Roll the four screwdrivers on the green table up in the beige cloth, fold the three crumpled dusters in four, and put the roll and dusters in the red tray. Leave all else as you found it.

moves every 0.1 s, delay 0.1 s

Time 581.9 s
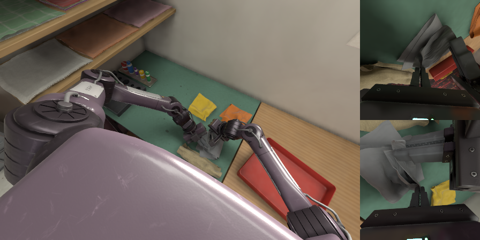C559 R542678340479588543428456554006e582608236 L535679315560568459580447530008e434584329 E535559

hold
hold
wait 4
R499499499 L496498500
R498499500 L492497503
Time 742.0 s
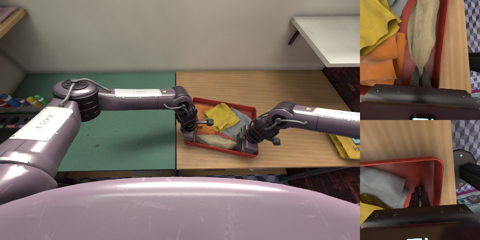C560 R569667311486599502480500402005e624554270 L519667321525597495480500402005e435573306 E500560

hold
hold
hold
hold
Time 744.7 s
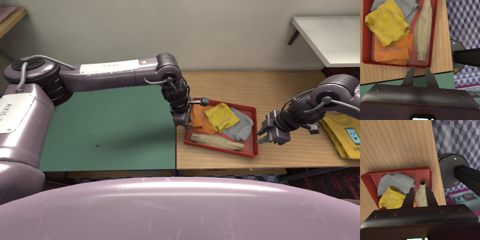C560 R581638310486599503480500402028e631548250 L510638325525597495480500402028e422559308 E500560

R509494499500500501540 L485494496499500498540
R515490498501500502540 L477490495499499497540
R518488498501500502540 L473488495499499497540
R519487499500500501540 L472488494500499497540
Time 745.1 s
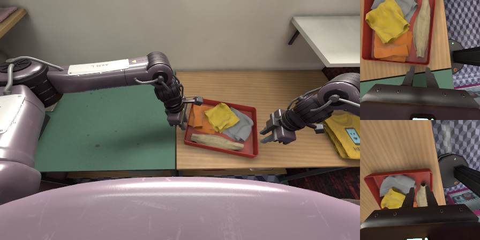C560 R586636310485599503480500402028e631548246 L504636323528596494481500402032e415558305 E500560

R521488500500500501540 L472488495500499497540
R520488500501500502533 L472488495499499497529
R520488499 L472488495499499497500
R520487499500500501500 L472488495499499497500
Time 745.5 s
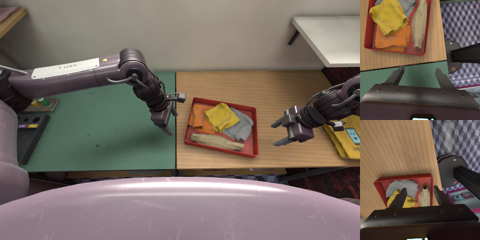C560 R595631310482598504480500402077e632549240 L492631322532594494482500402089e402556298 E500560

R519488499500500502500 L473489494499500497500
R514491499 L479491496499500498500
R508494499 L487494498500499499500
R504497500 L494497498
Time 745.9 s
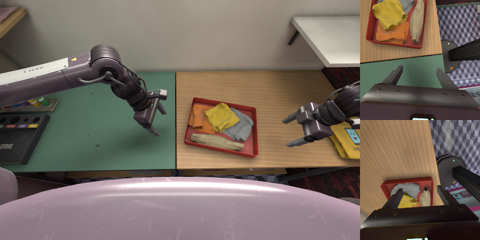C560 R603626311479598504480500402090e632549237 L481626320536593494483500401090e391554289 E500560

hold
L499500499
hold
hold
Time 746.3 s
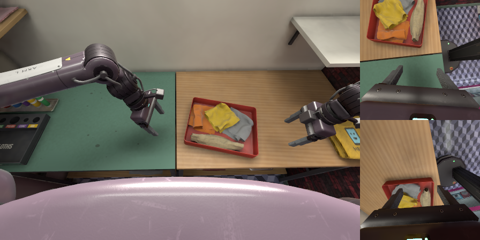C560 R605626311480598504480500402090e632549236 L480626320537593494484500401090e390554288 E500560

hold
hold
hold
hold
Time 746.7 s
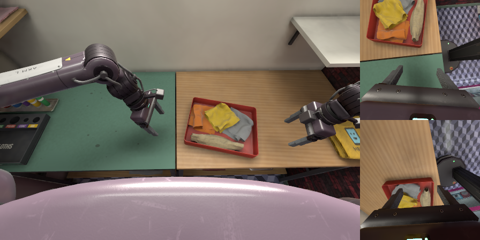C560 R605626311480598504480500402090e632549236 L480626320536593494484500401090e390554288 E500560

hold
hold
hold
hold
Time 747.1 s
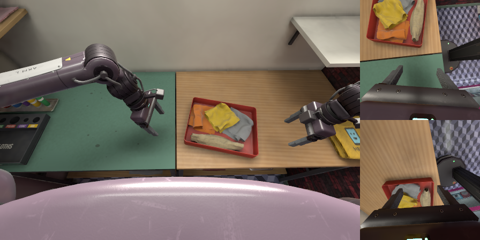C560 R605626311480598504480500402090e632549236 L480626320536593494484500401090e390554288 E500560

done
